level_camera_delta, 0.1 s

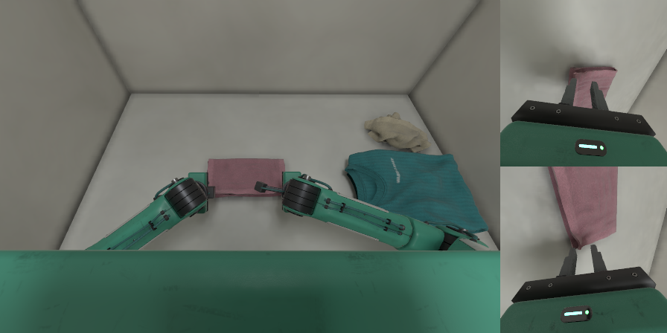R 116 629 318, 0 85 53, 0 -53 85, 28. L -145 627 314, 0 85 53, 0 -53 85, 28. Base. Head 0 57. Camera 1518, 0 84 54, 100 0 0

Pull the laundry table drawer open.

R500498500 L500498500 B500500500 E500499
